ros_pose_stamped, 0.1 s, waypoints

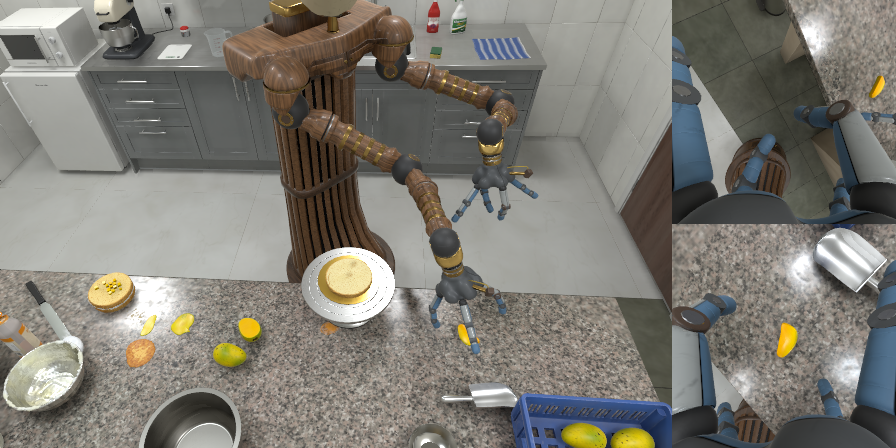R 889 -207 977, 40 10 -91, -60 -72 -34, 175, tips 0 -96 179, 146 0 157, 0 98 179, -146 0 157. L 715 131 1072, 34 -6 -94, 84 -43 34, 46, tips 0 33 179, 146 0 158, 0 -33 179, -146 0 158. Camera 1240 -948 2132, -56 43 -71, 64 77 -5
right_pose: {position: {x: 0.8895, y: -0.2075, z: 0.9770}, orientation: {x: -0.912, y: 0.351, z: -0.173, w: 0.119}}
right_gripper: {position: 0.1749}
right_thumb: {thumb_x: 0.0000, thumb_y: -0.0964, thumb_z: 0.1789}
right_index: {index_x: 0.1464, index_y: 0.0001, index_z: 0.1572}
right_middle: {middle_x: 0.0003, middle_y: 0.0981, middle_z: 0.1793}
right_ring: {ring_x: -0.1462, ring_y: 0.0001, ring_z: 0.1575}
left_pose: {position: {x: 0.7146, y: 0.1311, z: 1.0721}, orientation: {x: 0.834, y: 0.523, z: 0.131, w: 0.119}}
left_gripper: {position: 0.0464}
left_thumb: {thumb_x: 0.0000, thumb_y: 0.0330, thumb_z: 0.1791}
left_index: {index_x: 0.1459, index_y: 0.0000, index_z: 0.1577}
left_middle: {middle_x: 0.0000, middle_y: -0.0330, middle_z: 0.1790}
left_ring: {ring_x: -0.1459, ring_y: 0.0000, ring_z: 0.1577}

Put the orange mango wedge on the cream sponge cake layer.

right_pose: {position: {x: 0.8872, y: -0.2060, z: 0.9703}, orientation: {x: -0.941, y: 0.295, z: -0.136, w: 0.094}}
right_gripper: {position: 0.1604}
right_thumb: {thumb_x: 0.0000, thumb_y: -0.0913, thumb_z: 0.1789}
right_index: {index_x: 0.1463, index_y: 0.0001, index_z: 0.1573}
right_middle: {middle_x: 0.0003, middle_y: 0.0870, middle_z: 0.1793}
right_ring: {ring_x: -0.1454, ring_y: 0.0001, ring_z: 0.1578}
left_pose: {position: {x: 0.7152, y: 0.1311, z: 1.0720}, orientation: {x: 0.837, y: 0.518, z: 0.129, w: 0.122}}
left_gripper: {position: 0.0463}
left_thumb: {thumb_x: 0.0000, thumb_y: 0.0331, thumb_z: 0.1791}
left_index: {index_x: 0.1459, index_y: 0.0000, index_z: 0.1578}
left_middle: {middle_x: 0.0000, middle_y: -0.0333, middle_z: 0.1791}
left_ring: {ring_x: -0.1459, ring_y: 0.0000, ring_z: 0.1579}
